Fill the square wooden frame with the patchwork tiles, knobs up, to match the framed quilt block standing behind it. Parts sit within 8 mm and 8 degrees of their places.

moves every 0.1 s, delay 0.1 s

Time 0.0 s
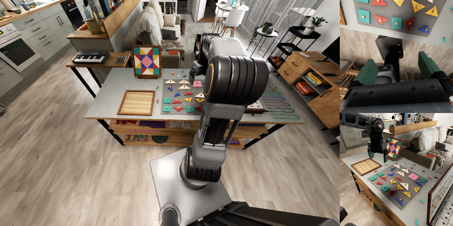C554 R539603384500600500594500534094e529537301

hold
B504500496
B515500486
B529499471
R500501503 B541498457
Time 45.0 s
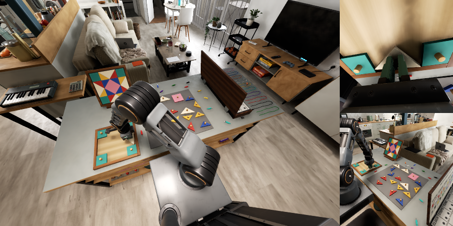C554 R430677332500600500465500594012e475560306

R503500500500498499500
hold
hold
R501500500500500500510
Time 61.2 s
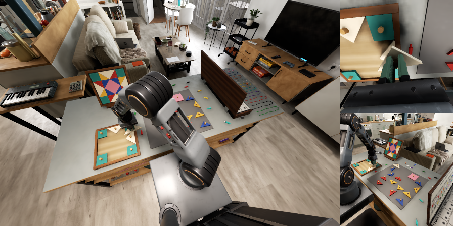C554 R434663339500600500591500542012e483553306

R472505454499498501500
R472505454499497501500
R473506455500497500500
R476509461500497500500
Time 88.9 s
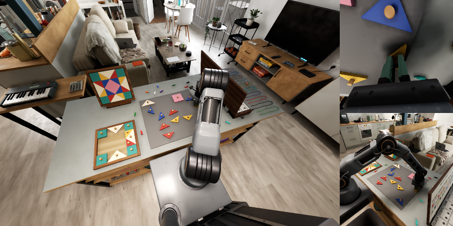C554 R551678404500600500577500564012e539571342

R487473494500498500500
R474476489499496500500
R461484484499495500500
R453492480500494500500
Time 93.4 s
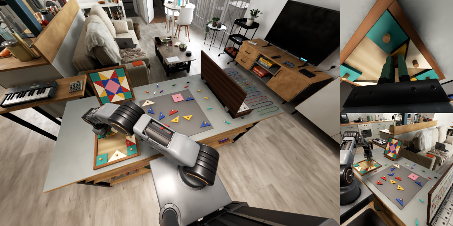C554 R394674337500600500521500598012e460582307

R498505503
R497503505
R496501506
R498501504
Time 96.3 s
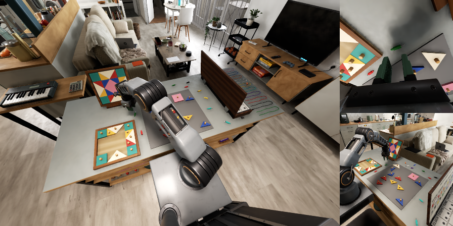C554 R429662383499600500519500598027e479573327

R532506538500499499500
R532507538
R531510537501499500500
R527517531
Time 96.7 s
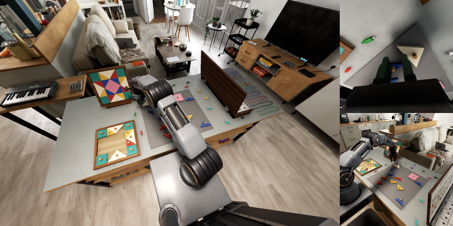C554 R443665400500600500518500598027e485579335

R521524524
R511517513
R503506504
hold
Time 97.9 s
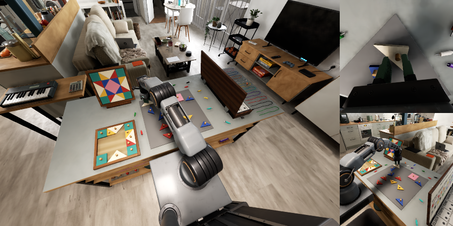C554 R451673409500600500518500598027e489588342

R501511502
R500513501
R500510500
hold
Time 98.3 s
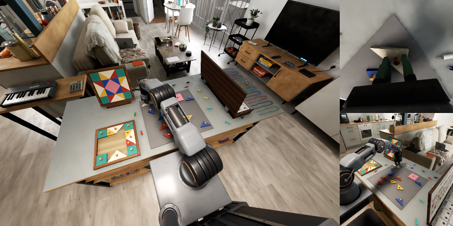C554 R451678409500600500518500598027e489592343

hold
R500500500500500500473
hold
hold
hold
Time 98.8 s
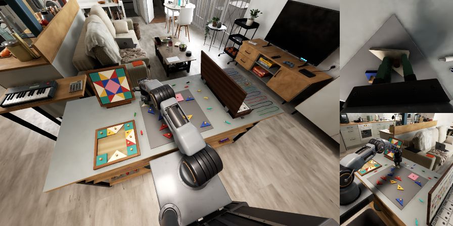C554 R451678409500600500518500598023e489592343

hold
hold
hold
hold
R500488500
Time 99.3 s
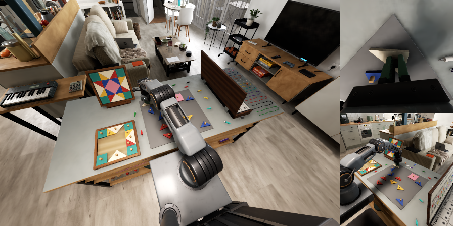C554 R451678409500600500518500598012e489592343

R499476498500501500500
R493471488500508500500
R485475476499517500500
R477482465499522500500
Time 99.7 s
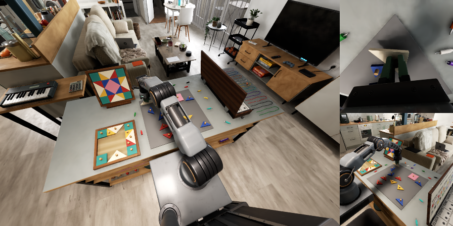C554 R449668406500600501526500596012e488582338

R472489458500524500500
R470493455500524500500
R470494454499525500500
R471495454499525500500
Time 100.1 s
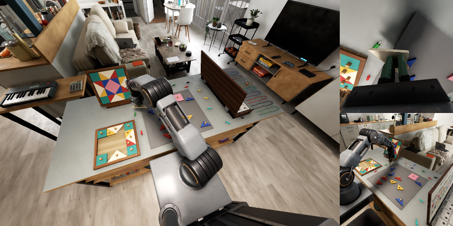C554 R438664390500600501555499583012e484573331

R470496454499525500500
R470497454499525500500
R470498455500526501500
R471500455500525501500
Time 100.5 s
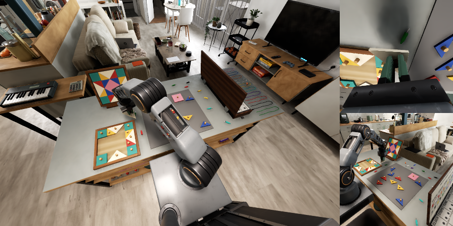C554 R425662369500600500582500557012e478568321

R471501455499525500500
R470502454499525500500
R470503454500525500500
R471504454500525500500
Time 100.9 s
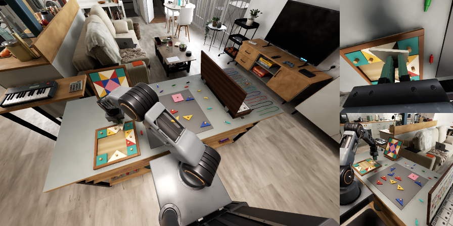C554 R410663347500600500598500517012e470567309

R471505455499526501500
R471507455499526501500
R472508456500525500500
R476510462500523500500
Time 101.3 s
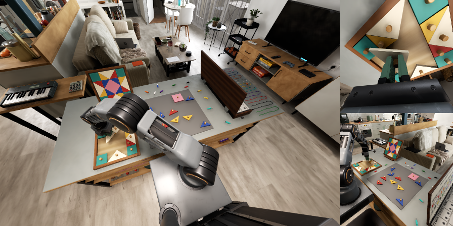C554 R399665329500600500599500483012e465569302

R482513471500519500500
R490517485499511500500
R497518495
R500512500500501501500
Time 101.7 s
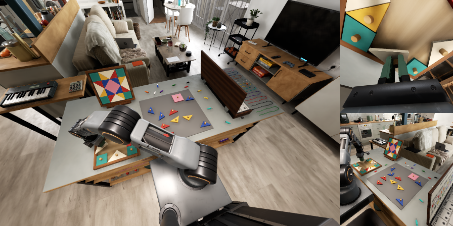C554 R391671317501600500590499457012e459575297

hold
hold
hold
hold
hold
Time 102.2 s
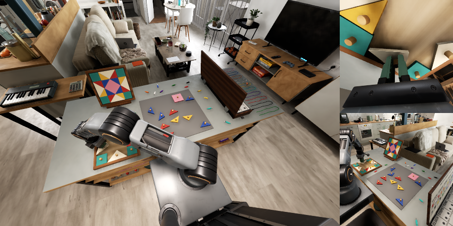C554 R391674316500600500590500456012e458577297

R500501501
R500505501
R501508501
R499507500500499500500
R497504500500496500500
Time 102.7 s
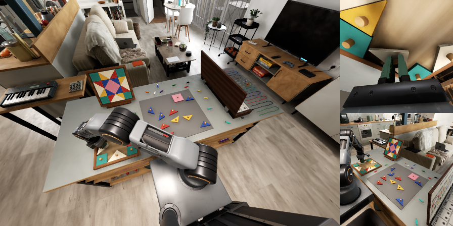C554 R391676317500600500590500457012e458578297

R494502500500491500500
R491501500500486500500
R491501500500485500500
R492501501500487500500
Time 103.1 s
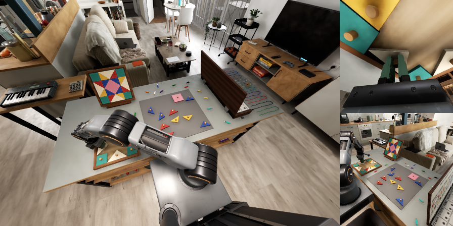C554 R388677317500600500596500471012e456581297

R495500501500492500500
hold
hold
R500500500500500501510
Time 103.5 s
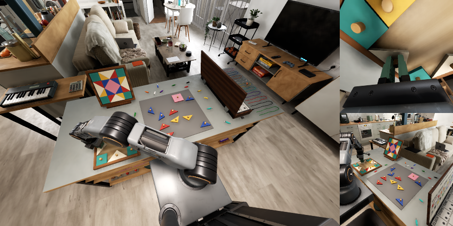C554 R386677317500600500598500481012e455583297

hold
hold
hold
hold
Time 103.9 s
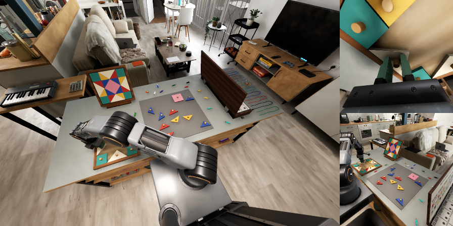C554 R386677317500600500598500481022e456583297

hold
R500489500
R502477501
R513473505
R526476510500500499504
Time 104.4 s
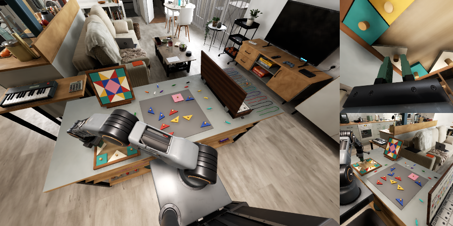C554 R388670318500600500598501481022e459577297

R538483515
R546490519500500500500
R549494521
R549495520
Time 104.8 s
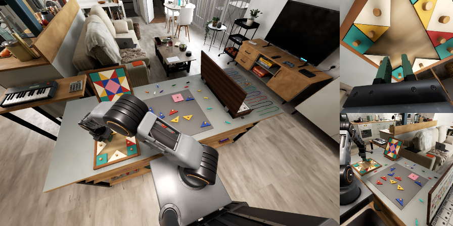C554 R405665324500600500598500481026e466565299

R550496520
R550496520
R549497520
R550497521
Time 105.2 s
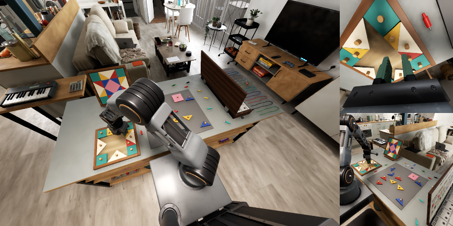C554 R426663333499600500598501481026e478555303

R549498521
R549499520
R549500520
R550501521
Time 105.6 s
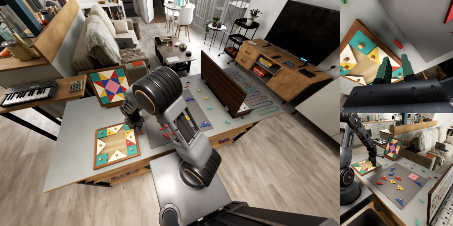C554 R451662343499600500598501481026e492547307

R550502521500499499500
R550502521
R549503521
R549504521
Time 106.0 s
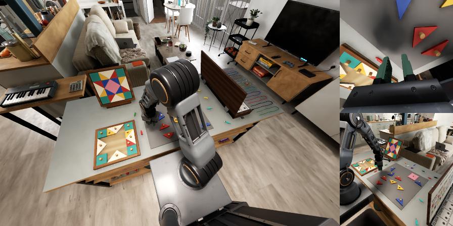C554 R470663351500600499598500482026e500545310

R550505521
R550505521
R550506521
R549508521
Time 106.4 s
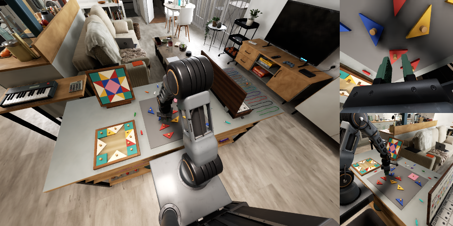C554 R492665359500600499598500482026e509545315

R541516518501500499500
R532522514
R518516508
hold
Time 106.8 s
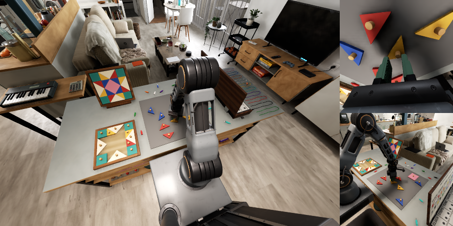C554 R509672366500600500598500482026e517549323

hold
hold
hold
hold
R500501501
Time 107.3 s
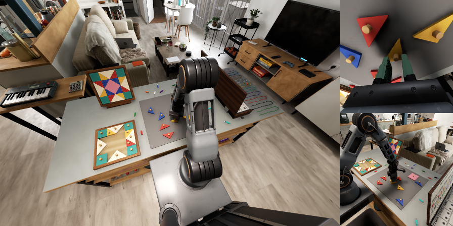C554 R509672366500600500598500482026e517549324

hold
hold
hold
R500510500
R500519500500499500474
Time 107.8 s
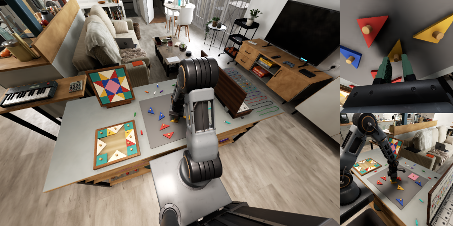C554 R509673366500600500598500482026e517550324

R500514500
hold
hold
R500500500
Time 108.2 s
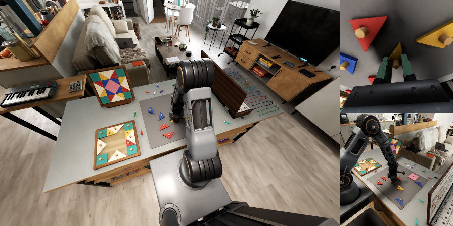C554 R509678366500600500599500483025e516553328

hold
hold
hold
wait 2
R500488500
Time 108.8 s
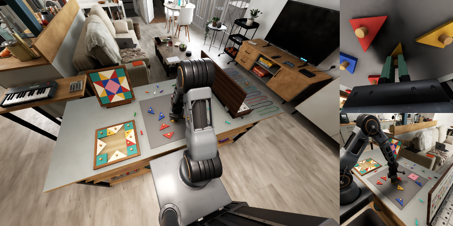C554 R509678366500600500599500483012e516553328

R498477499500499500500
R489472493500491500500
R478474486500482500500
R468482479500476500500
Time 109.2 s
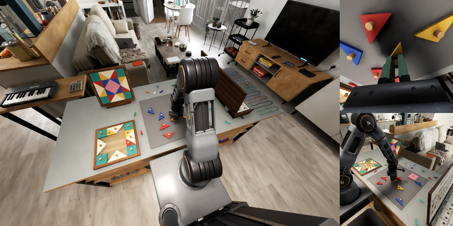C554 R507670365500600500599500488012e516548321

R461490475499473500500
R457493474499472500500
R458494473500472501500
R458495473500472501500
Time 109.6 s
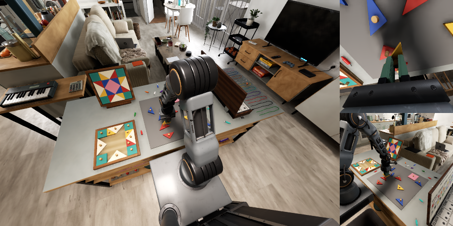C554 R491664355501600500596499527012e510543312

R458497473500473500500
R457498473500472500500
R457499473499472501500
R458500473499472501500
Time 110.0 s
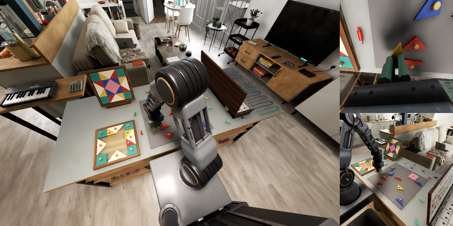C554 R472662343501600501576499565012e502542305

R457501474500472500500
R457503473500472500500
R457504473499473501500
R457505473499472501500
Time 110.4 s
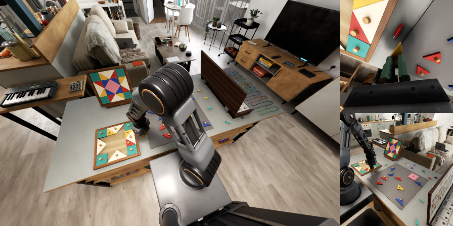C554 R454662331501600501542499591012e494544301

R457506473500472501500
R457507473500472500500
R459508474500473500500
R465510478500475501500
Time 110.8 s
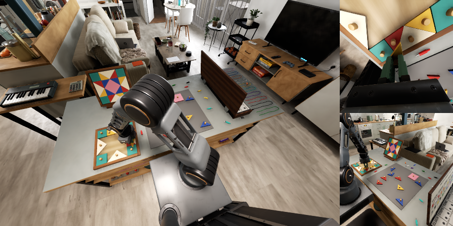C554 R435665319500600500501500600012e483549297

R473513483499478501500
R485518491499487500500
R495519498500496500500
R500512501
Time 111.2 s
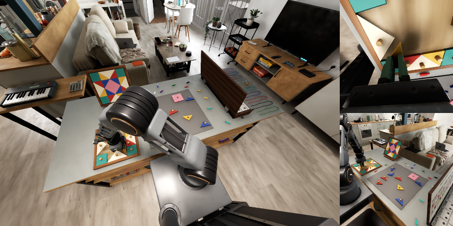C554 R424671312500600500471500596012e474555294

hold
hold
R500500500
hold
R499501499
